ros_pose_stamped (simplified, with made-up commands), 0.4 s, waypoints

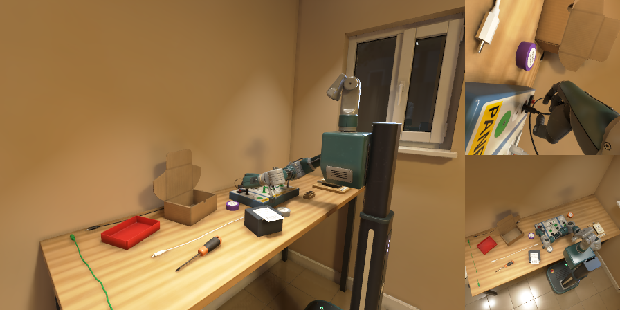R 475 159 88, 68 -58 -45, 65 76 2, 12, tips 18 28 106, 17 67 108, 6 43 70, -10 41 61, -22 40 55. Base. Camera -283 1063 453, 69 -71 -16, -72 -70 2
pose: {position: {x: 0.4751, y: 0.1585, z: 0.0877}, orientation: {x: 0.300, y: 0.798, z: -0.175, w: 0.493}}
gripper: {position: 0.0124}
thumb: {thumb_x: 0.0179, thumb_y: 0.0276, thumb_z: 0.1064}
index: {index_x: 0.0172, index_y: 0.0670, index_z: 0.1077}
middle: {middle_x: 0.0064, middle_y: 0.0429, middle_z: 0.0698}
ring: {ring_x: -0.0099, ring_y: 0.0414, ring_z: 0.0606}
little: {little_x: -0.0217, little_y: 0.0401, little_z: 0.0550}
base: {forward: 0.0000, left: 0.0000, turn_left: 0.000}

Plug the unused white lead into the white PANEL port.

pose: {position: {x: 0.4767, y: 0.1736, z: 0.1039}, orientation: {x: 0.181, y: 0.832, z: -0.107, w: 0.514}}
gripper: {position: 0.0127}
thumb: {thumb_x: 0.0174, thumb_y: 0.0271, thumb_z: 0.1061}
index: {index_x: 0.0170, index_y: 0.0671, index_z: 0.1076}
middle: {middle_x: 0.0064, middle_y: 0.0430, middle_z: 0.0732}
ring: {ring_x: -0.0099, ring_y: 0.0408, ring_z: 0.0636}
little: {little_x: -0.0216, little_y: 0.0400, little_z: 0.0574}
base: {forward: -0.0001, left: 0.0002, turn_left: 0.000}
